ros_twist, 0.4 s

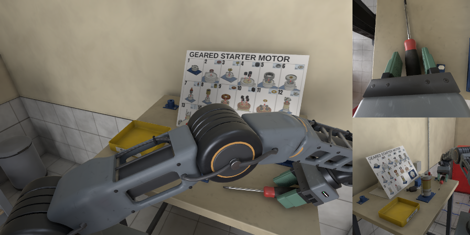R 363 -395 23, -8 71 -70, 99 11 0, 48. Base. Camera -63 -289 471, 80 32 -51, 34 -94 -6

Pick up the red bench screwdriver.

twist: {linear: {x: 0.000, y: 0.000, z: -0.001}, angular: {x: 0.00, y: 0.00, z: 0.00}}
gripper: {position: 0.009}
cmd_vel: {linear: {x: 0.000, y: 0.000}, angular: {z: 0.000}}
